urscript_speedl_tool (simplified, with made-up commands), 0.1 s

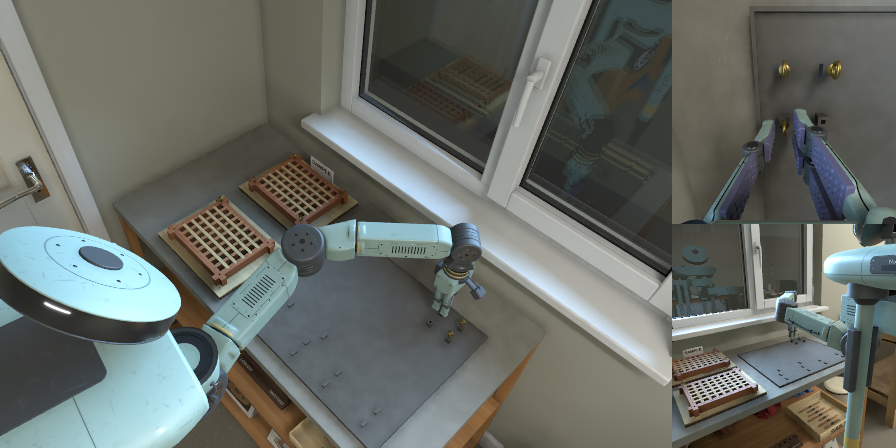R 324 1191 796, 0 100 0, -72 0 -69, 20. Base. Camera 1250, 3 75 66, 100 -4 0

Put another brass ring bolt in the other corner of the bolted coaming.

speedl(in_tool([0.000, 0.000, 0.000, 0.00, 0.00, 0.00]), a=5)
rq_move(255)
set_base([0.000, 0.000, 0.00])
